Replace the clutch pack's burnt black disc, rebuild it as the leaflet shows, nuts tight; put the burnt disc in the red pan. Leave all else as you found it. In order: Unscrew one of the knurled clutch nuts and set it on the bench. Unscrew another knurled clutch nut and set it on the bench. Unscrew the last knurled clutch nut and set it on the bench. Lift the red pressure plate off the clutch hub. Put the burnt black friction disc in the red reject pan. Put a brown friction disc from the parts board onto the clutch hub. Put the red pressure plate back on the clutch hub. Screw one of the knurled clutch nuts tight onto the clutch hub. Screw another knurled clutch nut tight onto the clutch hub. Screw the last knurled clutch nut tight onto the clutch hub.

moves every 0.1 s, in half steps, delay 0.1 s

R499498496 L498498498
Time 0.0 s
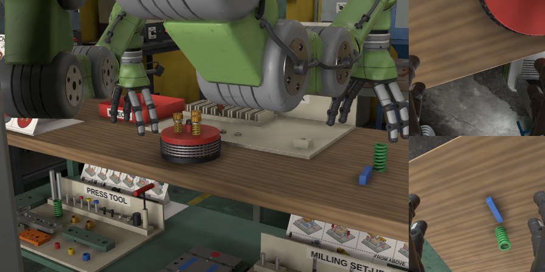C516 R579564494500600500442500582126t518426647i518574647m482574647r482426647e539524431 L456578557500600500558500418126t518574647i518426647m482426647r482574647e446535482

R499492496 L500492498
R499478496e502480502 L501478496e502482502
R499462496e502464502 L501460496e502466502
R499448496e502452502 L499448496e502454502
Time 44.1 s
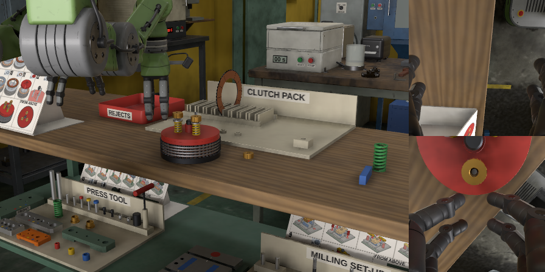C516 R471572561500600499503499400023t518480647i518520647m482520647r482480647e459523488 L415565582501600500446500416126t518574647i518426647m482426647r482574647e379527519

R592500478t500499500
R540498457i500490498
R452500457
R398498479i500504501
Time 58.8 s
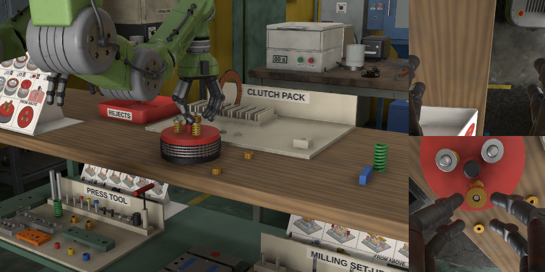C516 R496572549500600500592500538026t518479647i518522647m482522646r482479647e467536483 L416565582500600500446500416126t518574647i518426647m482426647r482574647e379528519

Rt500512495i500484494m500485494r500515494
Rt500527484i500463477m500466479r500534478
Rt500539473i500449458m500454462r500546461
Ri500449458m500463469r500537468
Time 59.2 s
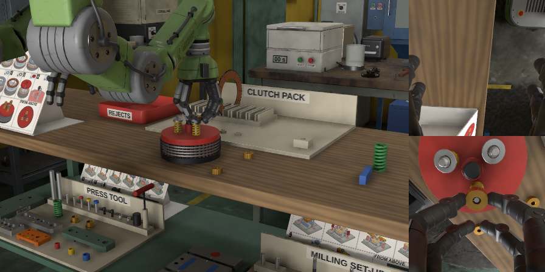C516 R496573549500600500592500538019t519483646i518518646m482505641r482495641e467537483 L416565582500600500446500416126t518574647i518426647m482426647r482574647e379528519

Rt500541473i500448458m500462469r500538469
Rt500540473m500463470r500537470
hold
R500498498500498500500
R502498498500486500500
R504496501500472500500
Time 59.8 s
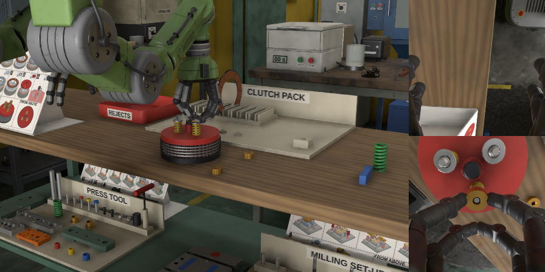C516 R496573549500600500592500538018t519484646i518517646m482505640r482496640e467537483 L416565582500600500446500416126t518574647i518426647m482426647r482574647e379528519

R506498501500462500500
R506498501502460500500
R504498501502460500500
R504498503500462500500
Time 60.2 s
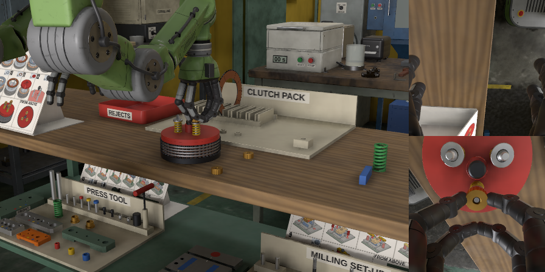C516 R497573549500600500579500561018t520484645i518517646m482505640r482496640e467536483 L416565582500600500446500416126t518574647i518426647m482426647r482574647e379528519

R504496503500462500500
R504496503500460500500
R504498503502460500500e501488504
R504498503502462500500
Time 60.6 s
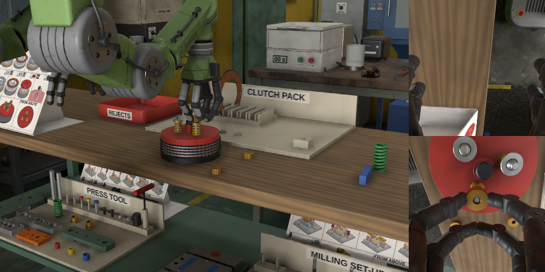C516 R498573550500600499560500580018t519484646i518517646m482505640r482496640e468534483 L416565582500600500446500416126t518574647i518426647m482426647r482574647e379527519

R502498502500462500500
R501498504500462498500
R501498504500462500500
R502498502502464500500
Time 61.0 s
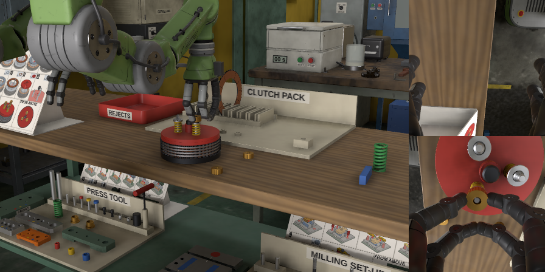C516 R499573551500600500536500593018t519484645i518517646m482505640r482496640e468532484 L416565582500600500446500416126t518574647i518426647m482426647r482574647e379527519

R500498502500478500500t499539474i501447458
R498498500500492500500i501448458
R498498498i501448458
Ri501448458
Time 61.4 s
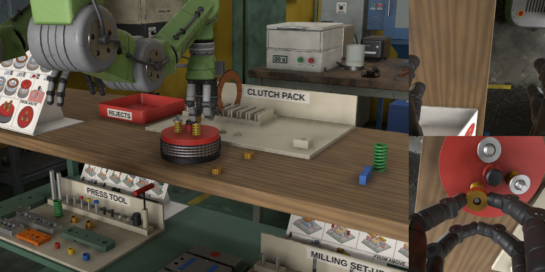C516 R499573552500600500523500597018t518484646i518517646m482505640r482496640e468532484 L416565582500600500446500416126t518574647i518426647m482426647r482574647e379527519

Rt500532482i501456471m500470479r500530478
Rt500512496i501483494m500488495r500512495
Rt500499500i500500501m500500501r500500501
Rt500499500i500501500m500501500r500499500
Rt500499500
Rt500500499
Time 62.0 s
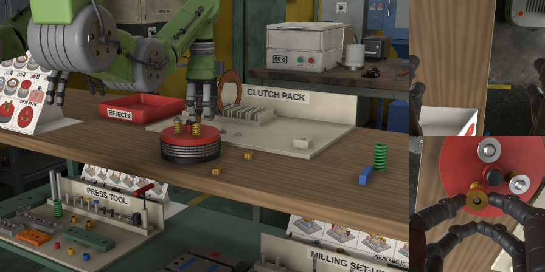C516 R499573552500600500523500597023t518481646i518520646m482507641r482493641e468532484 L416565582500600500446500416126t518574647i518426647m482426647r482574647e379527519

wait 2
R500498498500502500500
R499498496500510500500t500501500i500498499
R499498494500518500500t500502500
R497498493500524500500
